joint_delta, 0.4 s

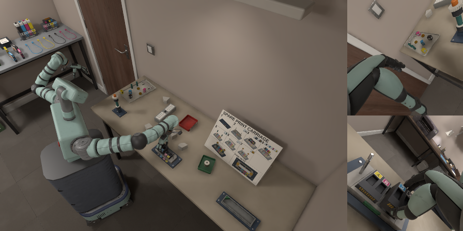R joints 105 54 -106 66 -111 137 -42, 522 -308 70, 0 0 -100, -96 -29 0, 44, tips 13 11 104, 18 68 105, 3 68 105. L joints -48 63 98 124 144 -113 41, 220 497 254, 0 0 -100, -100 0 0, 81, tips 13 10 103, 18 -89 104, 3 -90 105. Torso joints 196. Base. Camera 193 -1078 1314, 32 59 -74, 87 -49 -1

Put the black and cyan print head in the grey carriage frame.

R494498503503497493513485t502526494i499483497m500491498 B500500500
